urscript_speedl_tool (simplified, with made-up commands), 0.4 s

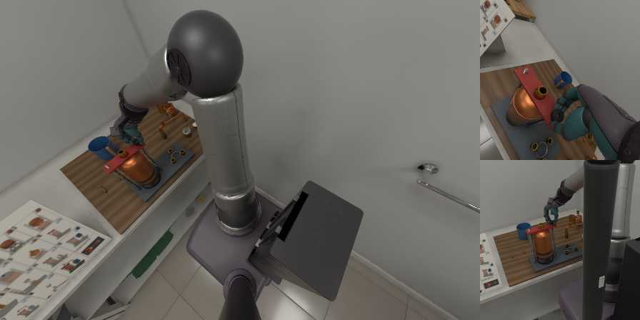R -405 520 396, 1 100 -1, -98 1 19, 21, tips 14 28 124, 25 64 126, 6 64 125, -9 41 58, -21 39 53. Base. Camera 1548, 0 86 51, 100 0 0

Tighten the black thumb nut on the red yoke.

speedl(in_tool([0.001, 0.000, 0.000, -0.01, 0.01, 1.00]), a=5)
rq_move(237)
set_thumb([0.000, 0.000, 0.000])
set_index([0.000, 0.000, 0.000])
set_middle([0.000, 0.000, 0.000])
set_ring([-0.002, 0.002, -0.001])
set_little([-0.001, 0.002, -0.002])
set_base([0.000, 0.000, 0.000])
